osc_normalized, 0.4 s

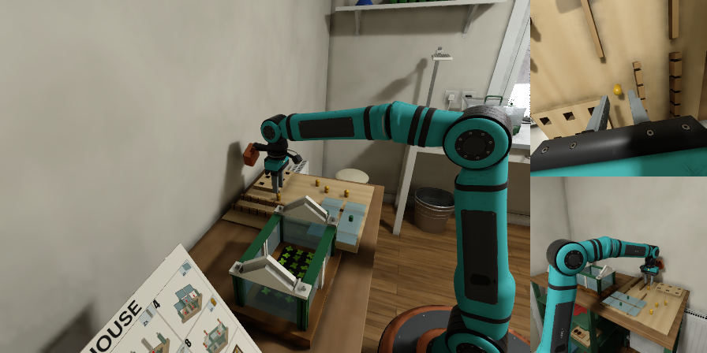R 716 -206 68, 0 0 -100, 10 99 0, 33. Camera 423 697 620, 31 -83 -47, -94 -33 -4

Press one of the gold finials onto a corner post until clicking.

[-0.001, -0.005, -0.193, 0.000, 0.000, 0.000, 0.40]
